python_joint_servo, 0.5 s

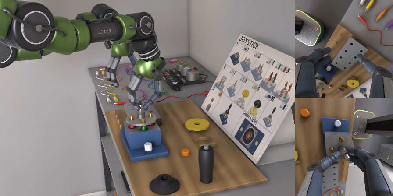R joints -34 45 40 -10 -65 -152, 605 133 139, -30 -5 -95, -94 -15 31, 11, tips 0 -15 144, 12 14 146, -12 13 146. L joints 15 16 88 -10 -69 -164, 595 371 142, -6 -3 -100, 86 50 -7, 63, tips 0 41 145, 12 -39 147, -12 -40 147. Torso joints 776. Base. Camera 395 -940 601, 19 91 -37, 97 -23 -6
right.servo_j([-0.593, 0.789, 0.701, -0.177, -1.139, -2.661])
right.gripper.move(0.011)
right.move_thumb(0.000, -0.015, 0.144)
right.move_index(0.012, 0.014, 0.146)
right.move_middle(-0.012, 0.013, 0.146)
left.servo_j([0.255, 0.272, 1.537, -0.169, -1.199, -2.861])
left.gripper.move(0.063)
left.move_thumb(0.000, 0.041, 0.145)
left.move_index(0.012, -0.039, 0.147)
left.move_middle(-0.012, -0.040, 0.147)
torso.move(0.776)
base.move(0.000, 0.000, 0.000)

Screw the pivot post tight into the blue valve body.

right.servo_j([-0.592, 0.760, 0.754, -0.399, -1.533, -1.509])
right.gripper.move(0.000)
right.move_thumb(0.000, -0.009, 0.142)
right.move_index(0.012, 0.008, 0.144)
right.move_middle(-0.012, 0.006, 0.144)
left.servo_j([0.255, 0.270, 1.541, -0.169, -1.200, -2.861])
left.gripper.move(0.064)
left.move_index(0.012, -0.039, 0.146)
left.move_middle(-0.012, -0.039, 0.146)
